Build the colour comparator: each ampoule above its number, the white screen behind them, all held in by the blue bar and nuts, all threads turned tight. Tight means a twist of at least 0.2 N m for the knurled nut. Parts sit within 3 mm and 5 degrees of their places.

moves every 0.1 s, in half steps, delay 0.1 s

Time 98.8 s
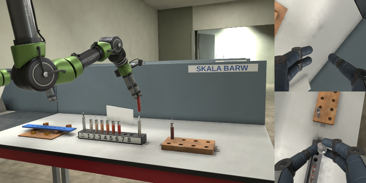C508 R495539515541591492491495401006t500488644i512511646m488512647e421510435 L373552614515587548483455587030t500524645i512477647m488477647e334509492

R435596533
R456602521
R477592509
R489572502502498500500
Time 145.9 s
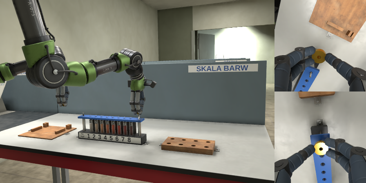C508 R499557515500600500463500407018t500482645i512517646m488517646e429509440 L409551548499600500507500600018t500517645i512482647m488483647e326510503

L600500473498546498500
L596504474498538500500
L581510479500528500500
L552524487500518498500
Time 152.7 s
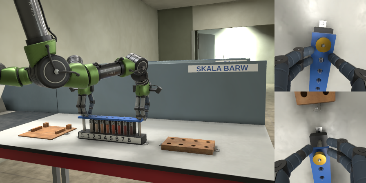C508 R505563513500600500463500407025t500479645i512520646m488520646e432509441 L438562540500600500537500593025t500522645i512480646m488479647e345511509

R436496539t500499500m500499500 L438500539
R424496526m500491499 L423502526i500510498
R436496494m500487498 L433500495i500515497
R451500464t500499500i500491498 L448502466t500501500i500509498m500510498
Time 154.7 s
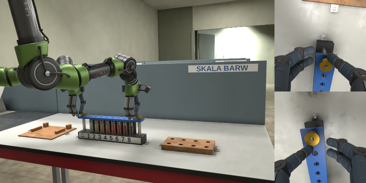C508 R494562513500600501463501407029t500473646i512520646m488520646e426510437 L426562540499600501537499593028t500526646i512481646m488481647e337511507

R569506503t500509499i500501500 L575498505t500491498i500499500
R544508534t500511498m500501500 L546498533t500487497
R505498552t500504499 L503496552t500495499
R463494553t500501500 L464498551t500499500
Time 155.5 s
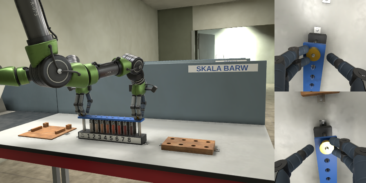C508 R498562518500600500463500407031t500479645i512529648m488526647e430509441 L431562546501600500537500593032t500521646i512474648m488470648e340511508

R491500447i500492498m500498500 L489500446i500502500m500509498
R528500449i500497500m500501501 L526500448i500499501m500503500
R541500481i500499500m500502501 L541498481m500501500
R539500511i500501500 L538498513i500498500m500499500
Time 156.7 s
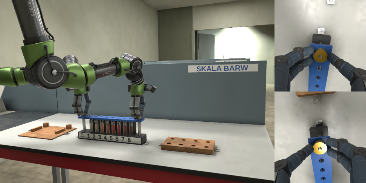C508 R498562515500600500463500407024t500479646i512520646m488520647e429509439 L431562542500600500537500593025t500522645i512480647m488480646e340511508

L498500500
Rt500501499
hold
hold
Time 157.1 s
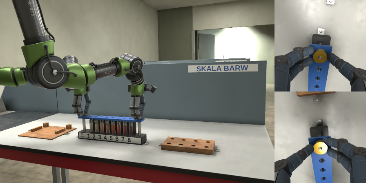C508 R499562515500600500463500407024t500479646i512520646m488520647e429509439 L431562542500600500537500593025t500522645i512480647m488480646e340511508

R514500476 L512498484
R529500461 L527498473
R538498486 L534498487
R532498523 L526500512t500498500
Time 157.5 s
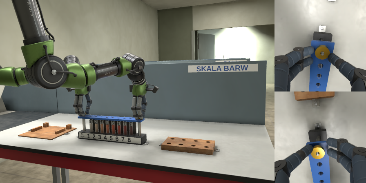C508 R501562512500600500463500407025t500478645i512520646m488520647e429509439 L434562540500600500537500593026t500523645i512480647m488480646e341511508

R503498550t500501500 L499500531t500499500
R472498551t500499500 L470500534
R444498539 L446500531
R431496523m500488497 L437500523i500508498
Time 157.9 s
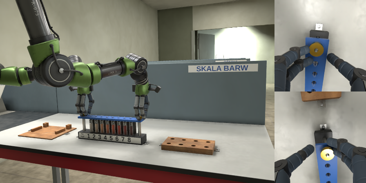C508 R502562517500600500463499407030t500479645i512520646m488532649e432508442 L434562544500600500537500593029t500522645i512472648m488480646e344511508

R434496493m500484497 L447500500i500509498
R446498465i500490498 L464500478i500504499m500507499
R487498448i500490498m500498500 L498500465i500501500m500506499
R529500445i500497500m500502501 L527498463i500499500m500502499
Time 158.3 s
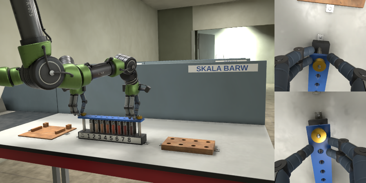C508 R492562516500600500463500407024t500479645i512522647m488517646e426510438 L426562543500600500537500593025t500522645i512481646m488479647e336511507

R561500458 L548498470
R574502473t500501500i500501500 L554498479m500499500
R562510499t500504500i500501500 L552500497t500494499
R537512529m500501500 L537500519t500492499
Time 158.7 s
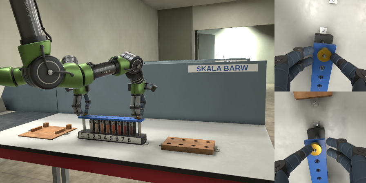C508 R501561511501600501463501407025t500477645i512520646m488520647e428510438 L432562540500600500537500593029t500526646i512480646m488480646e340511508

R498502545 L503498531t500496499
R464496541 L468498534t500499500
R440494532t500499500 L442498530t500501500
R435494524m500494498 L435500524i500507499
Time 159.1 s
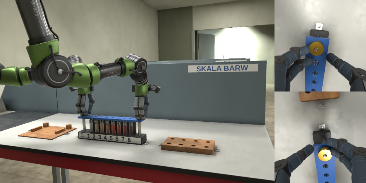C508 R502562516500600500463500407027t500479645i512520646m488527648e431509441 L434562543500600500537500593027t500520645i512473648m488480646e344511508

R449496499m500492498 L449500501i500509499
R468498477i500494499m500497499 L468500477i500503500m500507499
R500500463 L500500463
R526500467m500501500 L524498466i500499500m500502500
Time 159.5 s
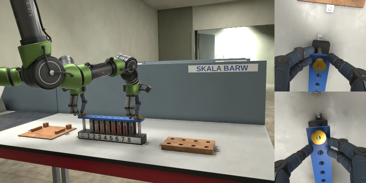C508 R493562516500600500463500407025t500478645i512521647m488520646e427510438 L426562543500600500537500593025t500521645i512481647m488479647e336511507

R532500487i500499500 L532498487
R528500504500494500500t500502500i500501500 L527498506500494500500
R515502507500466500500i500501500 L516498510498462500500t500496499
R505500503500430500500t500504499 L507498506500426500500t500496499
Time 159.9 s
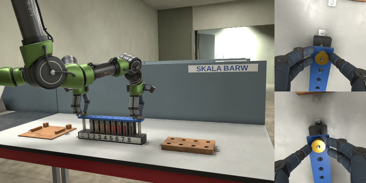C508 R498562515500600500468500405026t500477646i512520647m488521646e429509439 L431562542500600500531500595026t500523646i512480647m488480647e340511508

R500498500500406500500 L500498500500398500500t500498500
R500498500500396500500t500503500 L498498500500388500500
R498496502500394500500 L498498500500386500500
R500496500500394500500 L500498500500392502500
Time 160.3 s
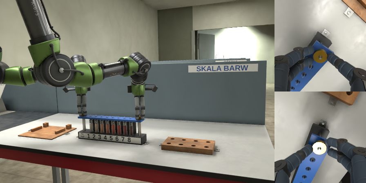C508 R499562515500600500519500402026t500478646i512521647m488521646e434508442 L431562542501600500477501597025t500522646i512480647m488480647e348511509

R498496500500394500500t500503499 L500498500502424502500
R500498498500400500500 L498496500502460502500t500500499
R498496500502430502500
R498496500500464502500 Lt500501500
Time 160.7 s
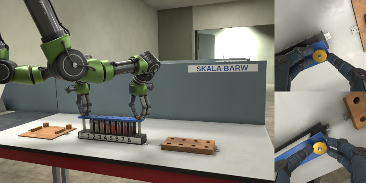C508 R499562515501600500572499431025t500478646i512521647m488521646e442505448 L431562542500600500439500579024t500521645i512480647m488480647e357509511

R497498497500488502500
R498498498
hold
hold
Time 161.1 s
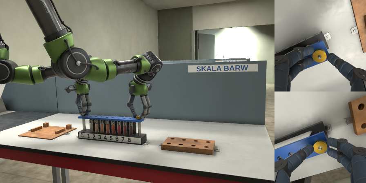C508 R498562515499600500579500439025t500479645i512521647m488521646e445503450 L431562542500600500438500579025t500522646i512480647m488480647e357509511

hold
L500500498
hold
Rt500501499
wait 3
R498500498t500500501i500496500m500497500 L500500500t500496500i500504500m500505500
R498502498t500499500i500495500m500496500 L498502500t500495500i500505500
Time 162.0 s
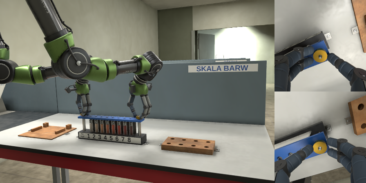C508 R499562515500600500579500438025t500478645i512520647m488520646e445503450 L431562542500600500438500579024t500522646i512480647m488480647e357509511

R498502498500502498500i500495500m500496500 Lt500495500i500505500m500505500
R498502500500504498500i500495500m500496500 L498504498498504500500t500501500i500505500m500506500
R498502500500508500500i500495500m500496500 L498504498500510500500t500493497i500504498m500505498
R498502500500518500500i500499500m500496500 L498504498500520500500t500482492i500512495m500512495
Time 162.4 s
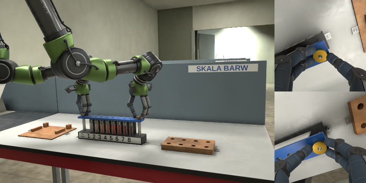C508 R499562515500600500578500437022t500477645i512516647m488516646e444504450 L431562542500600500439500580020t500521646i512484647m488484647e357509511

R496502499500552500500i500499499m500501500 L496502499500552500500t500472486i500518491m500518491
R493500496500590500500t500511497i500492497m500493498 L494500499498588498500t500471485i500520491m500520490
R490500498500616500500t500520492i500484493m500486494 L492500498500616498500t500472486m500519491
R492498498502618500500t500527487i500478490m500479490 L492498498502620498500
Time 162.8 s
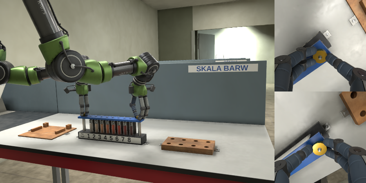C508 R499563515500600499551500414018t500479645i512514646m488515646e441505447 L431563542500600499470501596016t500518644i512485646m488486646e353510510

R492496500502584498500t500525488 L492498498502586500500t500473487m500520491
R494496501502544498500i500478490m500480491
hold
hold
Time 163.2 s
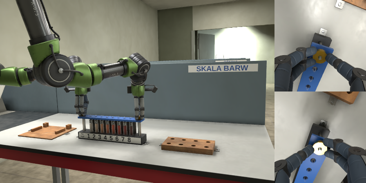C508 R498563515500600500508500400016t500480644i512513646m488514646e433508442 L431563542500600500516500599016t500518644i512485646m488486646e343511508

hold
R494496501500528500500 L492498500500526500500
R492496500500554500500 L491498502500550500500
R491496502500572500500 L491498502500566500500
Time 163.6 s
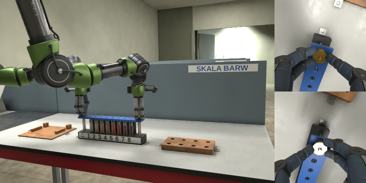C508 R498563515500600500499500400016t500480644i512513646m488514646e432508441 L431563542500600500523501597016t500518644i512485646m488485646e343511508

R491496502500570500500 L491498502502564498500
R493496503502550500500 L493498503502544498500
hold
hold
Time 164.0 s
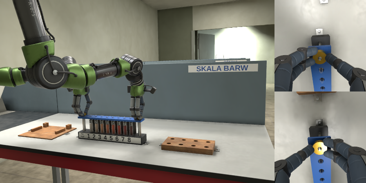C508 R498563515500600500464500407016t500480644i512513646m488512645e429509439 L431563543500600500553500585015t500518644i512487645m488484646e337511507

L494498501500504500500
hold
hold
L493498503500522500500
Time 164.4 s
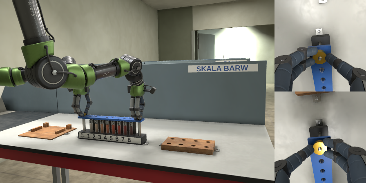C508 R498563515500600500462500407016t500480644i512513646m488513645e428509439 L431563543500600500555500584015t500518644i512487645m488485646e337511507

L493498503500540500500
L493498503500538500500i500517492m500522490
hold
hold
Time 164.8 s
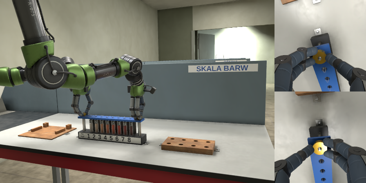C508 R498563515500600500462500407016t500480644i512513646m488512645e428509439 L431563543500600499568500574016t500518644i512487645m488484646e335511506

hold
Ri500477489m500483492
Rt500519492i500482492m500487494 L494498501502502500500t500480491i500513495m500517493
R498496502500498500500t500507498i500494498m500495499 L496498499502498500500t500493497i500504498m500506498
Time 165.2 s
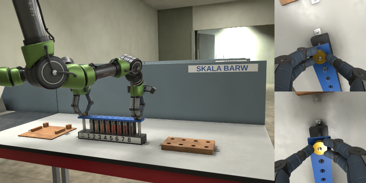C508 R498563515500600500462500407016t500480644i512513646m488513645e428509439 L431563543500600499569500573016t500518644i512487645m488484646e335511506

R500494500500492500500t500499500i500501500m500501500 L499496496502494500500t500501500i500499500m500499500
R500492500500486500500t500498500i500502500m500502500 L499494496500488500500t500502500i500498500m500498500
R500488500500484500500t500497500i500503500m500503500 L500490498500486500500t500503500i500497500m500497500
R500476498500488500500t500496500i500503500m500503500 L500476498500488500500t500503500i500496500m500496500
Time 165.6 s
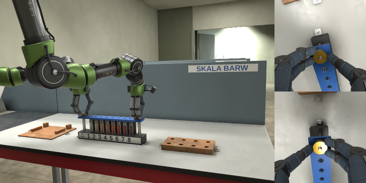C508 R498562515500600500469500405022t500478644i512517647m488516646e429509440 L431562542500600500564500577022t500522645i512484646m488482647e336511507

R501458496500494498500t500487501i500516499m500516500 L498460498500492498500t500513500i500484500m500486500
R505434487506498493500t500479501i500525499m500525500 L487436495500490492500t500520501i500477501m500479500
R512416474509498488500t500477501i500526500m500527500 L473420492501486486500t500523501i500474501m500476500
R520416457517498479500t500485500m500518500 L459422489502480480500t500515500
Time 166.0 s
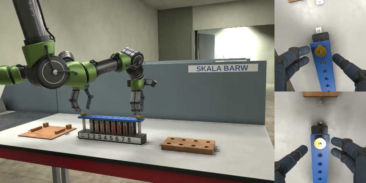C508 R499554514502600502471502404053t500463645i512534647m488532647e429509439 L430555542503600500560498580051t500536645i512468647m488468647e336511507

R525426444521498472500t500494500 L450436487504474474500
R529442437525500469500 L446454486504470472500
R531452437525502469500 L446462484505470470500t500501500
R526462448520502474500 L448466484507472471500
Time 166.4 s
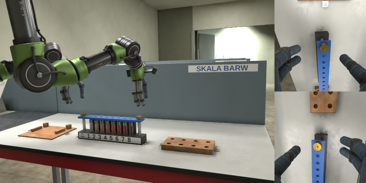C508 R505541504520596517474522406075t500453646i512546647m488545647e420511430 L421543540520598504543487589075t500547645i512455647m488455647e320509504

R521472462515502479500 L450468485509474471500
R511484478 L458474488509478477500
R505492489 L467480491508482483500
R501498496 L479486495505490489500
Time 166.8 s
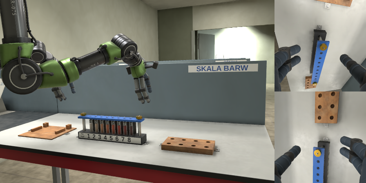C508 R508537499529593523476530408075t500453646i512546647m488545647e415511427 L414538538533594513527477593076t500547645i512455647m488455647e306504504

hold
hold
hold
hold
hold
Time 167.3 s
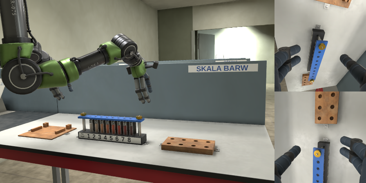C508 R508537499529593523476530408075t500453646i512546647m488545647e415511427 L413537538535593514525476594076t500547645i512455647m488455647e304504504

hold
R496498499
hold
hold
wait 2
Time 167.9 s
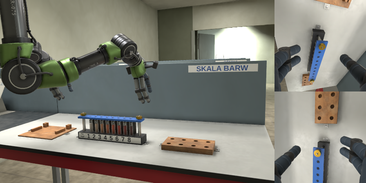C508 R508537499529593523476530408075t500453646i512546647m488545647e415511427 L413537538535593514525476594076t500547645i512455647m488455647e304504504

hold
hold
hold
hold
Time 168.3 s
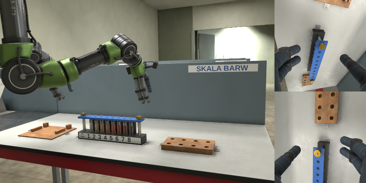C508 R508537499529593523476530408075t500453646i512546647m488545647e415511427 L413537537535593514525476594076t500547645i512455647m488455647e304504504

hold
hold
hold
hold
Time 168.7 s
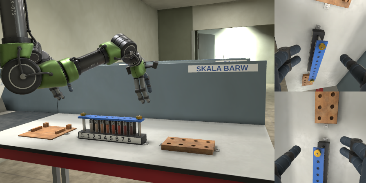C508 R508537499529593523476530408075t500453646i512546647m488545647e415511427 L413537538535593514525476594076t500547645i512455647m488455647e304504504

done
